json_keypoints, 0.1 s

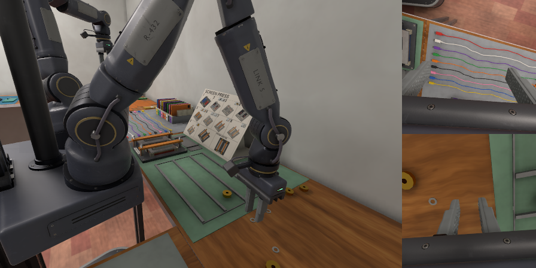R 315 -452 60, 0 0 -100, 27 96 0, 26. L 321 481 365, 0 0 -100, 0 100 0, 110. Base. Camera -60 -624 408, 66 66 -35, 72 -69 4
{"right": {"points": [314.6, -453.0, 179.7, 308.5, -474.8, 59.6, 321.2, -430.1, 59.8]}, "left": {"points": [321.0, 480.8, 484.9, 320.8, 545.6, 364.8, 320.8, 415.6, 365.0]}, "base": [0.0, 0.0, 0.000]}

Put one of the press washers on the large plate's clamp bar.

{"right": {"points": [311.9, -503.2, 169.1, 305.8, -525.6, 49.1, 318.7, -481.0, 49.1]}, "left": {"points": [320.7, 480.7, 484.9, 320.6, 545.7, 364.9, 320.6, 415.7, 364.9]}}
